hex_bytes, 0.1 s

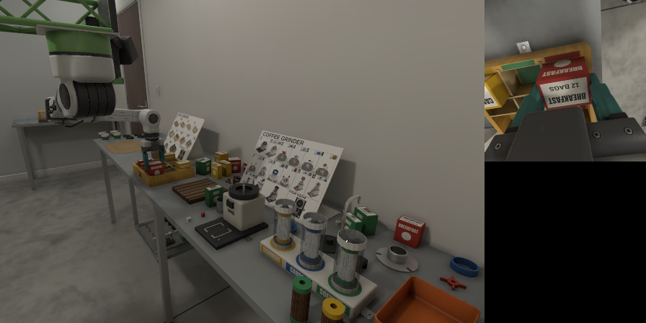R -419 386 1179, 0 100 0, -79 0 -61, 65. Base. Camera 483, 0 30 95, 100 -1 0

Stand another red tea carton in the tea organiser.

7FA7FC854800800800569800800800
